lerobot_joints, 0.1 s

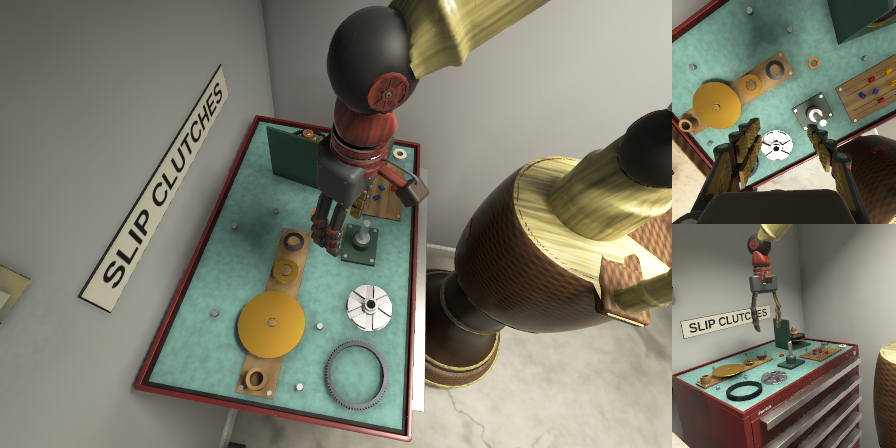R joints -31 9 21 96 -1 53 50, 497 282 174, 1 -1 -100, -31 -95 0, 68. Torso joints 307. Camera 452 542 609, 11 -51 -85, -94 -33 8
{"j1.pos": -31.4, "j2.pos": 9.1, "j3.pos": 21.3, "j4.pos": 96.5, "j5.pos": -0.7, "j6.pos": 52.7, "j7.pos": 49.9, "grip.pos": 52, "t1.pos": 306.8}

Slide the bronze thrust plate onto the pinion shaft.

{"j1.pos": -34.4, "j2.pos": 16.1, "j3.pos": 20.5, "j4.pos": 89.6, "j5.pos": -0.4, "j6.pos": 53.4, "j7.pos": 61.0, "grip.pos": 79, "t1.pos": 306.7}
